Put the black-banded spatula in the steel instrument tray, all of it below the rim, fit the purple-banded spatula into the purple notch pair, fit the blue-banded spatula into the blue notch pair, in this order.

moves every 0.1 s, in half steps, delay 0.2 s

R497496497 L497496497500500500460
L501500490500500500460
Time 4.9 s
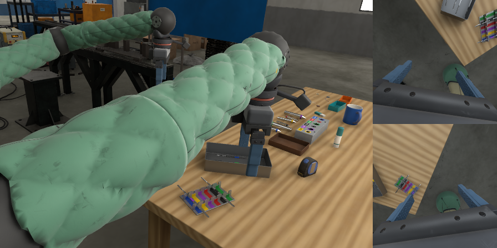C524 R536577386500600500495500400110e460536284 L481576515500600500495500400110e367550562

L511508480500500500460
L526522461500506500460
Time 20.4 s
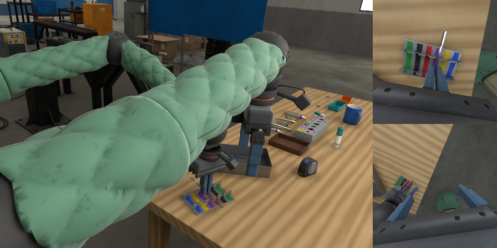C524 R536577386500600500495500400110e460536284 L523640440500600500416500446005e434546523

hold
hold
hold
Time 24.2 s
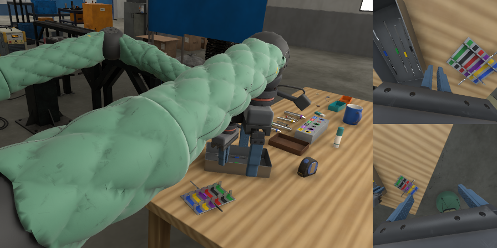C524 R536577386500600500495500400110e460536284 L539631469504600506444507417012e429543527

L549496592509458497500
L546498589509464497500
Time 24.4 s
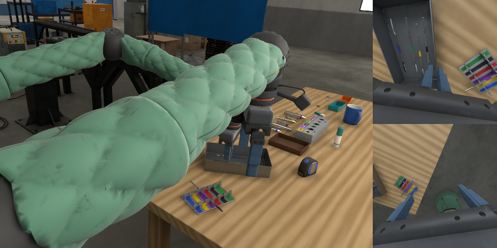C524 R536577386500600500495500400110e460536284 L546631482504600509462510408012e430543526

L541500581506476497500e540524466
L532502561504488499500e537524466
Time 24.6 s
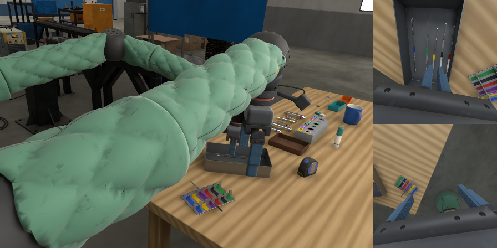C524 R536577386500600500495500400110e460536284 L552631491503599513477513404012e432544525

L521504538e533524470
L510506521e527526476
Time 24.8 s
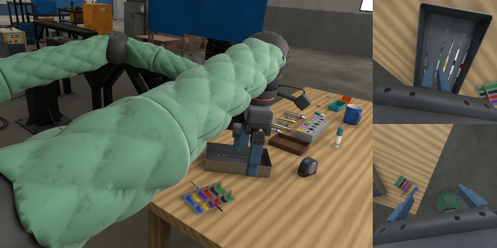C524 R536577386500600500495500400110e460536284 L556631501502599515487515402012e434545523

L504500510e521518479
hold
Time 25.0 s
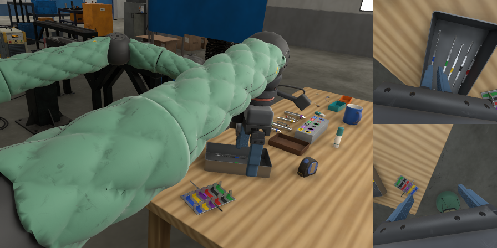C524 R536577386500600500495500400110e460536284 L559632505501599515489515402012e436546522

hold
hold
